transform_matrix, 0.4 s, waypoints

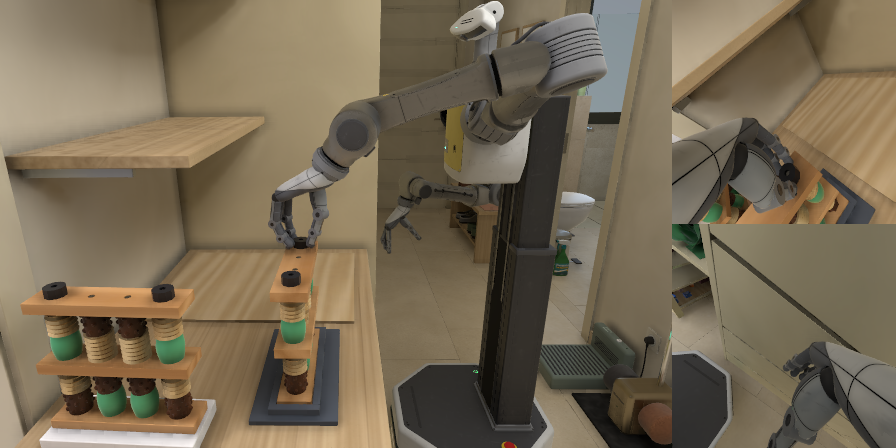R 222 -246 792, -38 0 -93, 93 2 -38, 104, tips 9 -10 133, 25 112 135, 7 113 135, -11 113 131. L 525 579 1115, 1 0 -100, -94 34 -1, 19, tips 16 -33 134, 26 -70 136, 5 -67 135, -11 -63 131. Base. Camera 446 1361 1400, 2 -95 -31, -100 -2 -1
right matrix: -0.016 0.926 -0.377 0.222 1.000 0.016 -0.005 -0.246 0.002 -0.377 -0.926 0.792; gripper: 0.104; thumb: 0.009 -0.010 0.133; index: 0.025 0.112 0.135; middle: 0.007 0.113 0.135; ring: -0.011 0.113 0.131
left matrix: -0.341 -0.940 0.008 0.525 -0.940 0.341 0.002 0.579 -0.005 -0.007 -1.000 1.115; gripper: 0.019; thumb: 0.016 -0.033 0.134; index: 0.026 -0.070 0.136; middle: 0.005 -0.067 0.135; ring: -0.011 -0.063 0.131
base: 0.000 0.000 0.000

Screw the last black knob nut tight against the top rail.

right matrix: -0.016 0.926 -0.377 0.223 1.000 0.016 -0.005 -0.246 0.001 -0.377 -0.926 0.792
left matrix: -0.279 -0.960 -0.002 0.526 -0.960 0.279 -0.004 0.576 0.004 0.000 -1.000 1.114; gripper: 0.021; thumb: 0.016 -0.032 0.134; index: 0.026 -0.071 0.136; middle: 0.005 -0.068 0.135; ring: -0.011 -0.064 0.131
